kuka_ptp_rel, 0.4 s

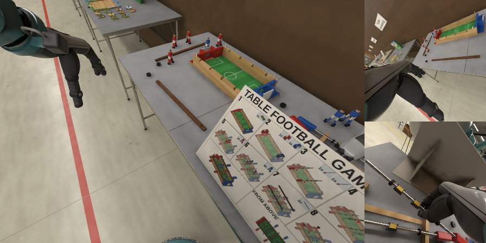R joints 77 69 -86 68 123 -88 -117, 418 -449 81, 0 0 -100, -35 94 0, 1, tips 15 38 124, 21 54 126, 4 55 125. L joints 85 59 -49 131 70 -102 61, 448 244 319, -3 0 -100, -100 0 3, 96, tips 15 12 123, 21 -106 124, 4 -106 125. Torso joints 270. Base. Camera 159 6 560, 63 5 -77, 8 -100 0

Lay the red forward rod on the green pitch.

R: PTP_REL {A1 1.64, A2 3.15, A3 3.72, A4 1.82, A5 2.20, A6 9.56, A7 22.07}
R: GRIP(0.3)
